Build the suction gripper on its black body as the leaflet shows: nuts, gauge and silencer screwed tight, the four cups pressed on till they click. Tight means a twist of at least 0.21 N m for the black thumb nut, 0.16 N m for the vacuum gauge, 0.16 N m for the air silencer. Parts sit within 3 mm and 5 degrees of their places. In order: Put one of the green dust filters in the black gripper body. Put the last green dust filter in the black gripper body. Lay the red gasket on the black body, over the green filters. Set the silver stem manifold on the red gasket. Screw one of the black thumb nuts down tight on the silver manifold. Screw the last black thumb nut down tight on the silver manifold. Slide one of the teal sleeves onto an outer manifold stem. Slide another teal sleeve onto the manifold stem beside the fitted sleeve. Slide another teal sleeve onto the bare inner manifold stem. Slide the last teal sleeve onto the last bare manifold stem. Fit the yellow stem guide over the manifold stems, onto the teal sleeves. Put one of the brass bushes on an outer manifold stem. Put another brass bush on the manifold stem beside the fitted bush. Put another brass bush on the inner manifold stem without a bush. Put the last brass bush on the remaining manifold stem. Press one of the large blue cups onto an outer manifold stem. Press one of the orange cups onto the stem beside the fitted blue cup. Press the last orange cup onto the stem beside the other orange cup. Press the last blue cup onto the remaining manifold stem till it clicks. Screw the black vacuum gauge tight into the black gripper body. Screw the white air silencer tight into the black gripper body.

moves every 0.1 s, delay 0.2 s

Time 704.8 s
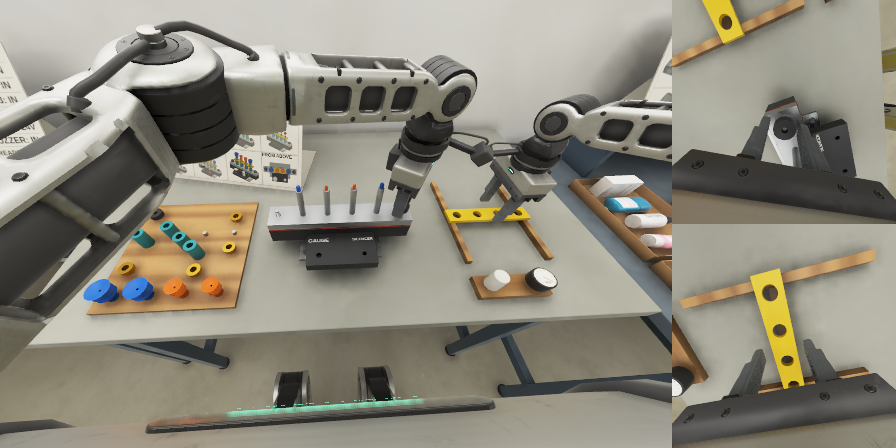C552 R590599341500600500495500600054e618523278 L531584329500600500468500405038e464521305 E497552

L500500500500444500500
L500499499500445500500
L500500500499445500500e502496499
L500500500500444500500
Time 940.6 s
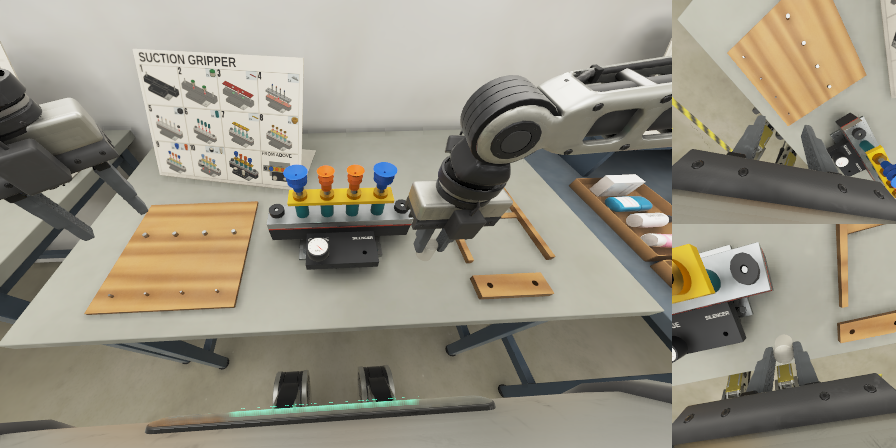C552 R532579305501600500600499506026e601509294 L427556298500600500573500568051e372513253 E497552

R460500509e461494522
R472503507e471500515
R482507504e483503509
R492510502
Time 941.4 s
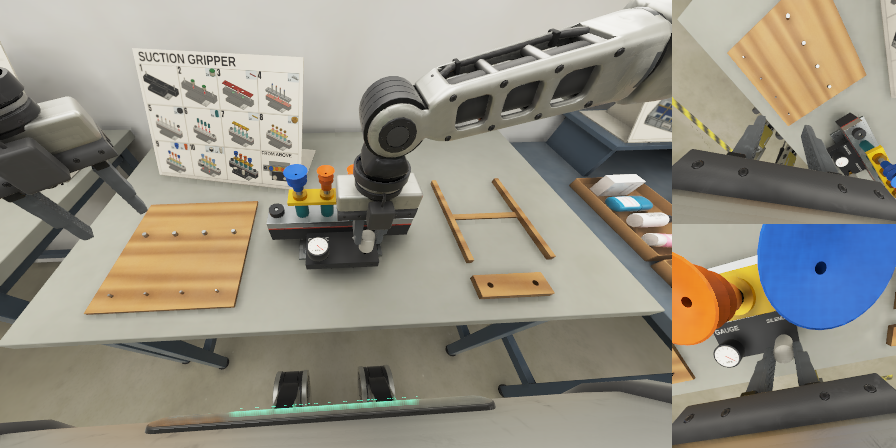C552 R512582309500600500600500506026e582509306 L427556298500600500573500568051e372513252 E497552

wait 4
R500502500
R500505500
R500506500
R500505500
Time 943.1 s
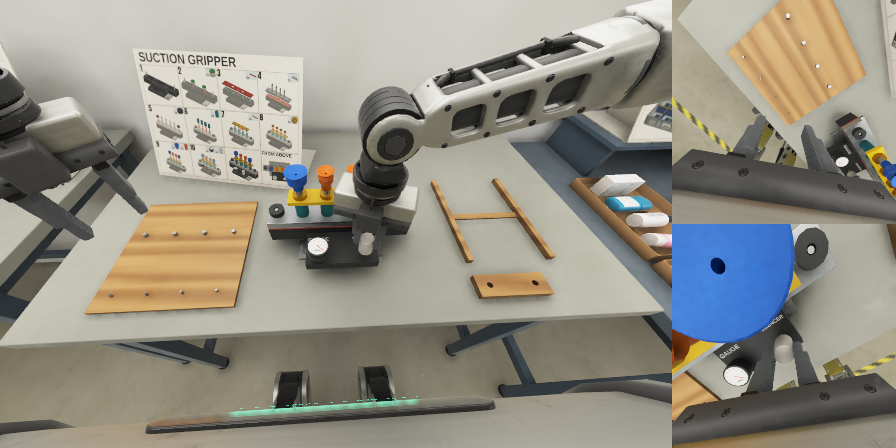C552 R512584309500600500590500456026e581509307 L427556298500600500573500568051e372513253 E497552

R500503500500523500500
R500503500500509500500
hold
hold
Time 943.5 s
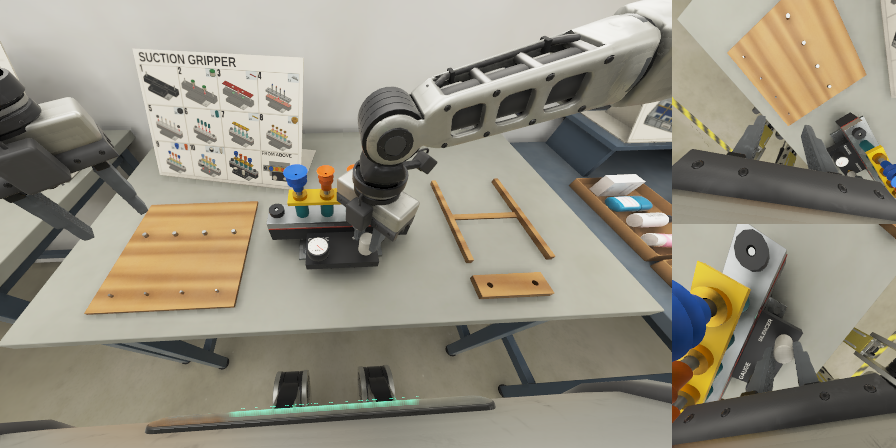C552 R512584309500600500569500428026e581509307 L427556298500600500573500568051e372513253 E497552

R500500500
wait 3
R500500500500500500510
hold
hold
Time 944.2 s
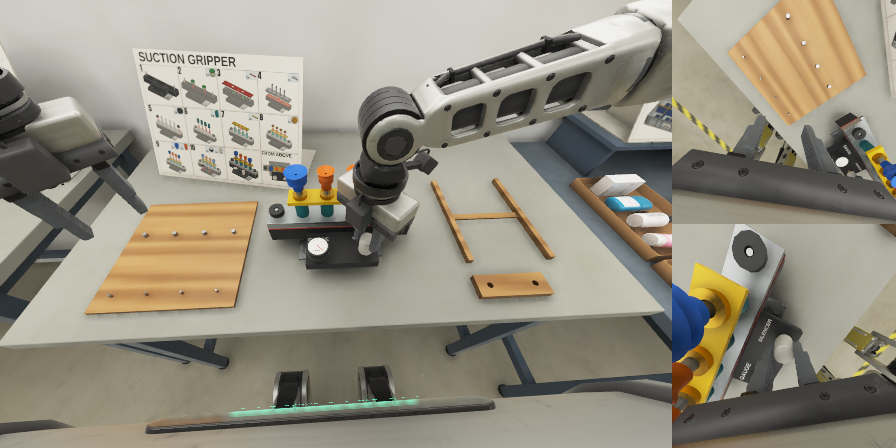C552 R512584309500600500569500428026e581509306 L427556298500600500573500568051e372513252 E497552

hold
R500500500500499500500
R500501500500485500500
R500502500501468500500
R500501500501455500500
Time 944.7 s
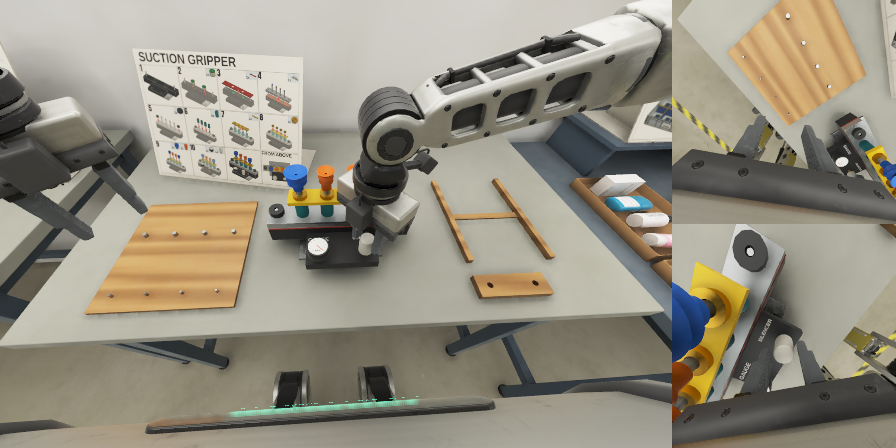C552 R512585309500600500575500434036e581509307 L427556298500600500573500568051e372513253 E497552

R500500500501448500500e501502500
R500499501501445499500
R501499501501444499500
R500500500501444499500e501502500
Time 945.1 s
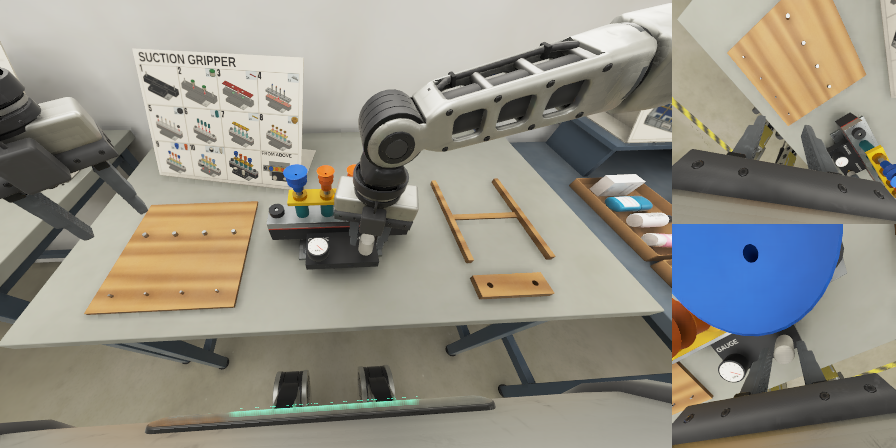C552 R512585309500600502600500502036e582510307 L427556298500600500573500568051e372513253 E497552

R500500500500444499500
R500500500500444499500
R500500500500445499500e501501500
R500500500501445499500
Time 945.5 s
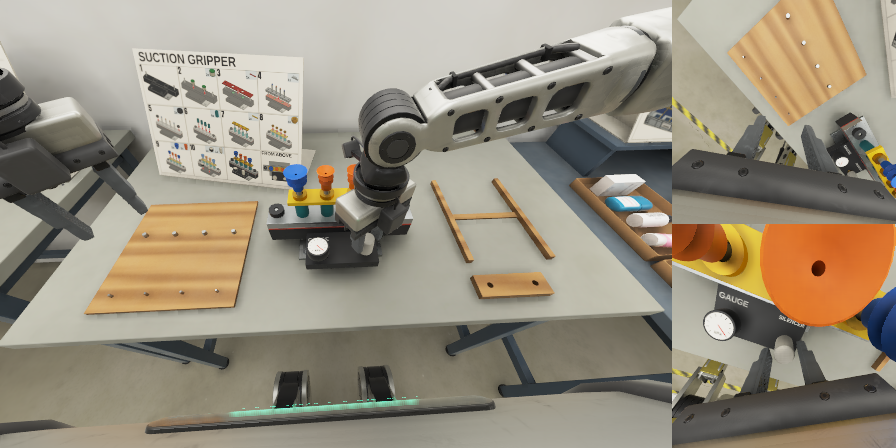C552 R512584309499600502566499575036e583512307 L427556298500600500573500568051e372513252 E497552

R500500500501444499500
R500500500500444498500
R500500500500444498500e498501501
R500500500500444499500
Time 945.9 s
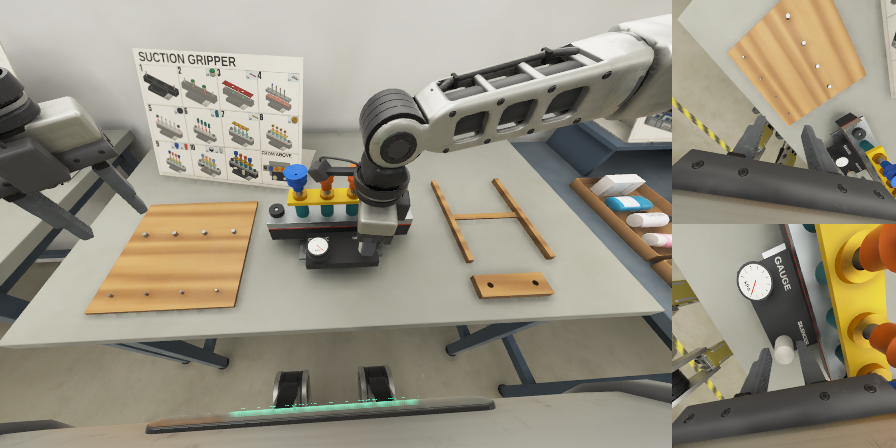C552 R512584309500600502488498599036e583513307 L427556298500600500573500568051e372513253 E497552

R500500500500444499500
R500500500500445499500e500501500
R500500500500445499500
R500500500500444499500
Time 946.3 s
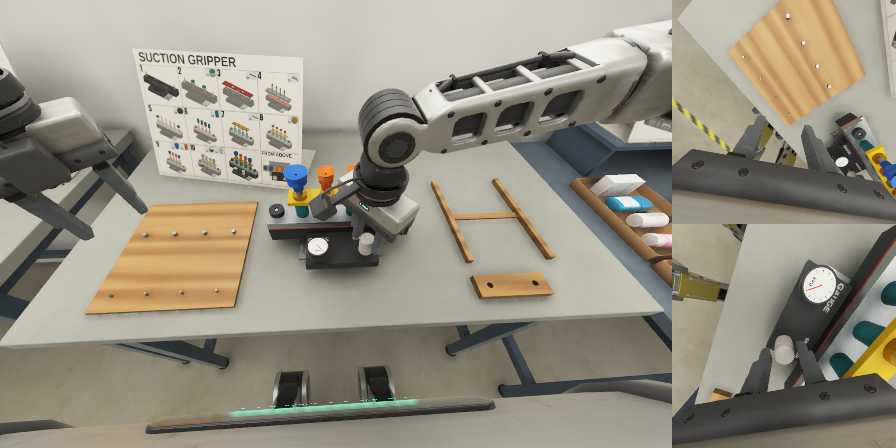C552 R512585309500600502419499558036e583514307 L427556298500600500573500568051e372513252 E497552

R500500500500444499500e502500500
R500500500501444499500
R500500500501445499500
R500500500500449499500
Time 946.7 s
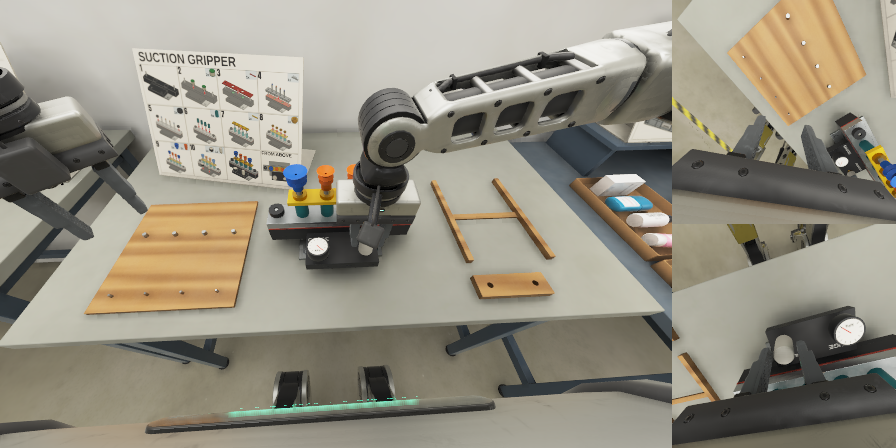C552 R512584309500600502402500479036e583514307 L427556298500600500573500568051e372513252 E497552

R500500501500454499500e500500500
R500500500500470499500
R500500500500488500500
hold
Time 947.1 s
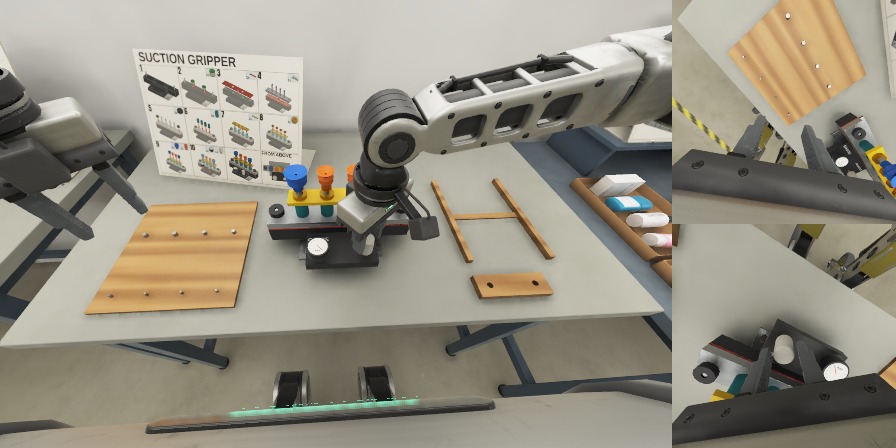C552 R512585309500600502434502425036e583515307 L427556298500600500573500568051e372513252 E497552

R500500500500500500481
hold
hold
hold
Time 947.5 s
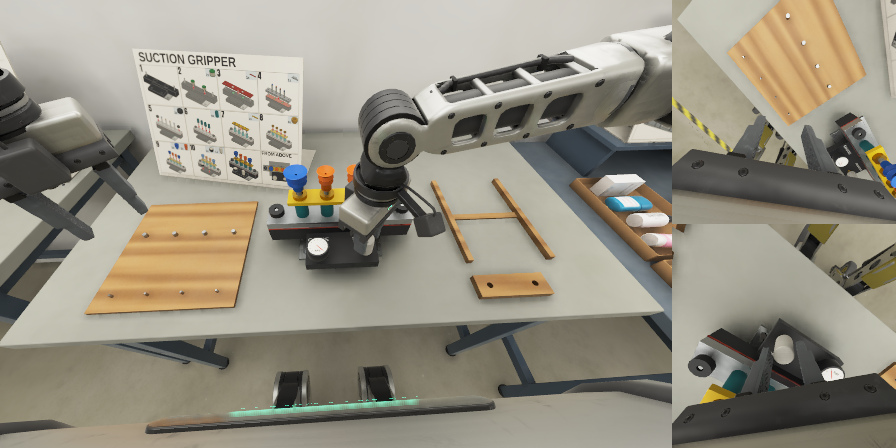C552 R512585309500600502436502423026e583515307 L427556298500600500573500568051e372513252 E497552

R500500500500502500500
R500500500500515501500
R500500500500532501500
R500500500500545501500e498498500
R500500500500552501500
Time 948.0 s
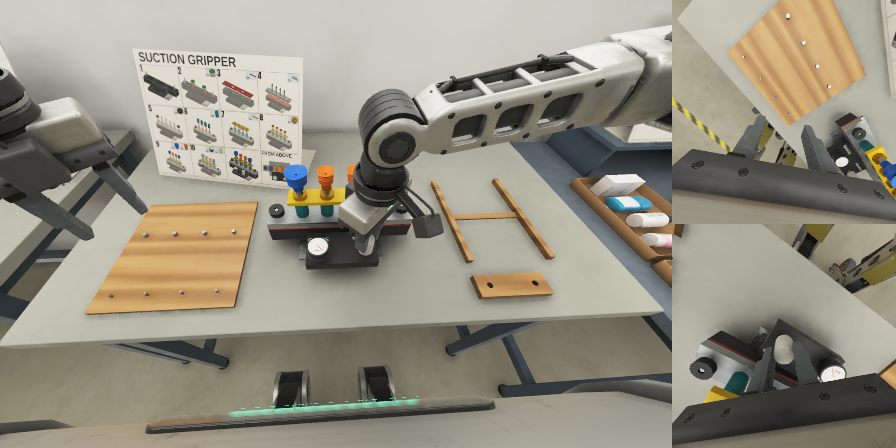C552 R513585309500600502425501434026e583515307 L427556298500600500573500568051e372513252 E497552

R500500500500555502500
R500500500500556502500e500497499
R500500500500556502500
R500500500500556502500
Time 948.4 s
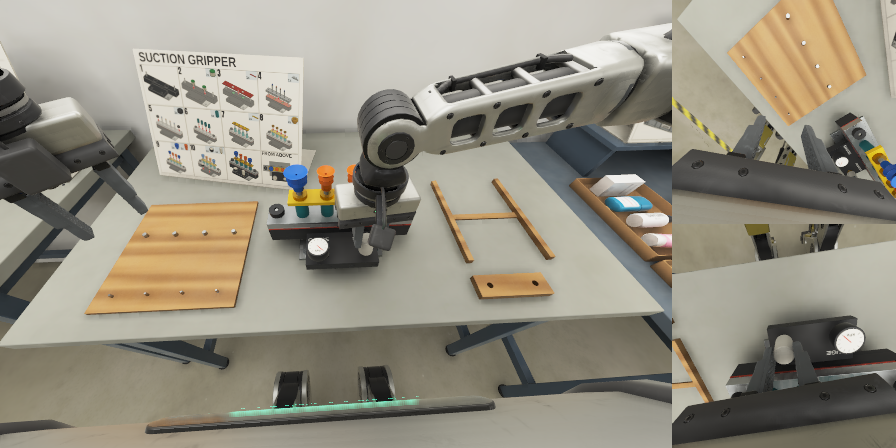C552 R513585309500600502400500506026e583514307 L427556298500600500573500568051e372513252 E497552

R500500500500556502500e502497499
R500500500500556502500
R500500500500556502500
R500500500501556502500
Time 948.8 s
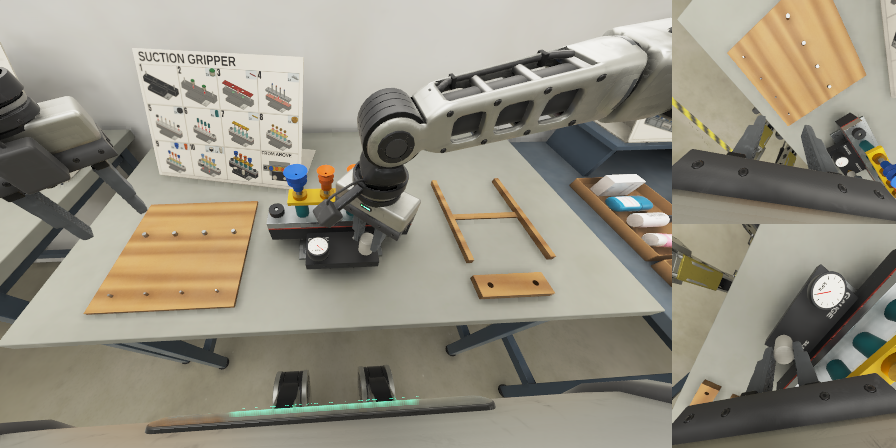C552 R512584309500600502437499578026e582513307 L427556298500600500573500568051e372513253 E497552

R500500500501555502500e500496499
R500500500500555501500
R500500500500556501500
R500500500500556501500e499498500
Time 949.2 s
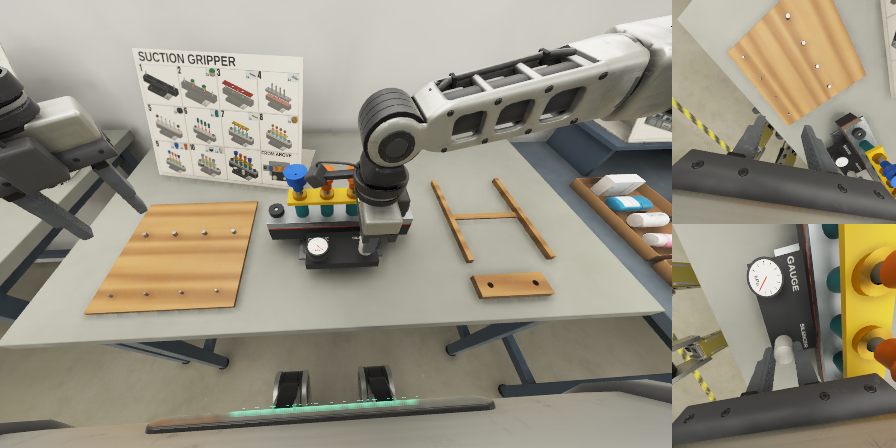C552 R512585309500600502515498599026e582512307 L427556298500600500573500568051e372513252 E497552

R500500500500556501500
R500500500500556502500e499496499
R500500500500556502500
R500500500500556502500
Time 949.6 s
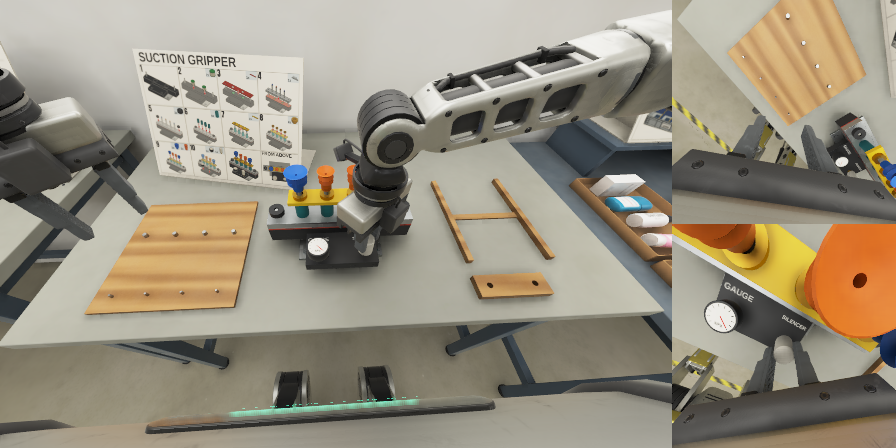C552 R512585309500600502584499555026e582511307 L427556298500600500573500568051e372513253 E497552

R500500500500556502500e500497499
R500500500500555502500
R500500500500551502500
R500500500500546502500e499498499
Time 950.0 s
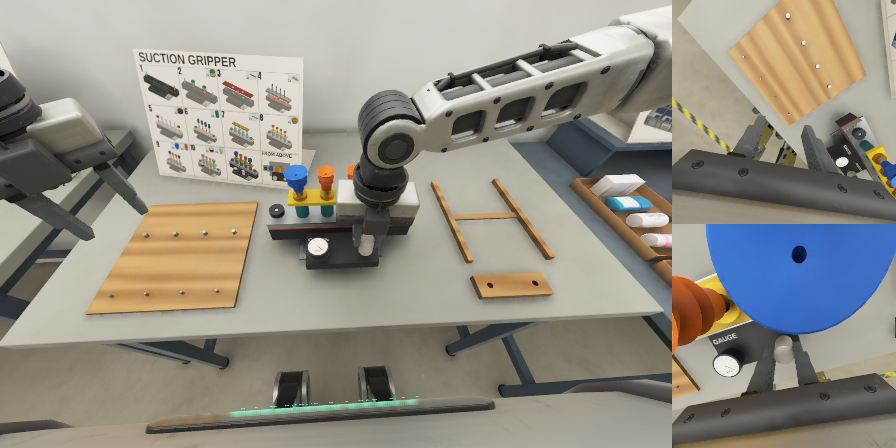C552 R512585309500600502599500485026e582510307 L427556298500600500573500568051e372513252 E497552

R500500500500530501500
R500500500501512501500
hold
hold
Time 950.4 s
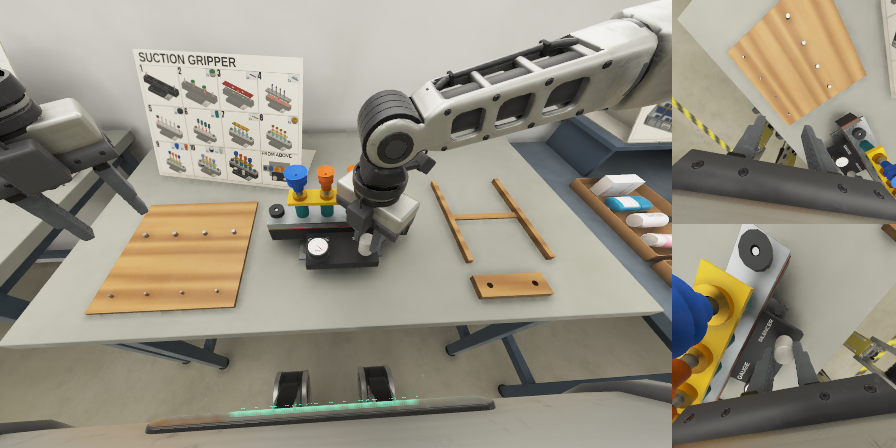C552 R513585309500600501570501428026e581509307 L427556298500600500573500568051e372513252 E497552

R500500500500500501510
hold
hold
R500500500501499500500
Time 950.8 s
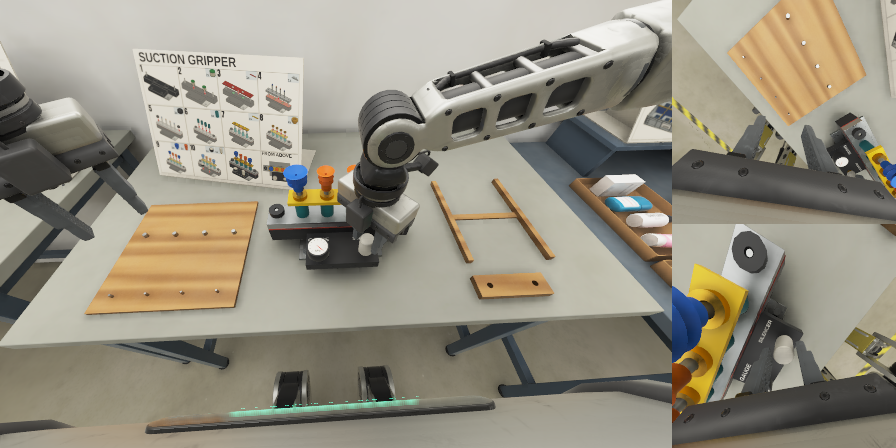C552 R513585309500600501569501428036e582509306 L427556298500600500573500568051e372513252 E497552

R500500500501498500500
R500500500500485500500
R500500500500468499500
R500500500500455499500e499501500
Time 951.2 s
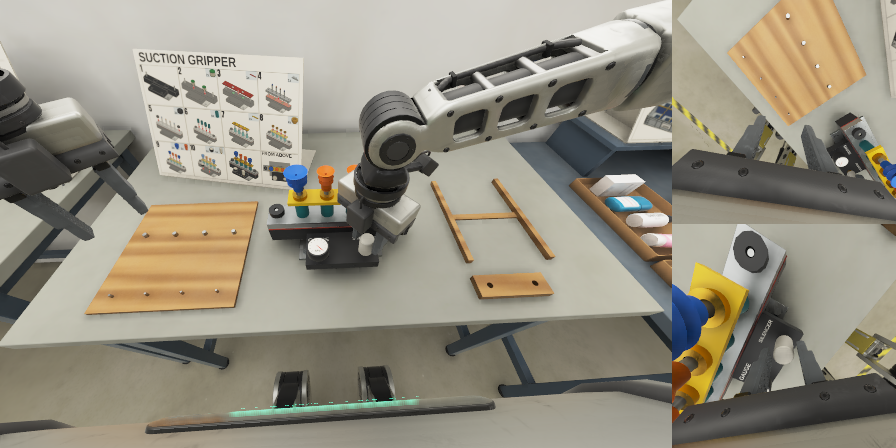C552 R513585309499600502576502434036e582510306 L427556298500600500573500568051e372513252 E497552

R499500500500448499500
R500500500500445499500
R500500500500445499500e499503501
R500500500500444499500
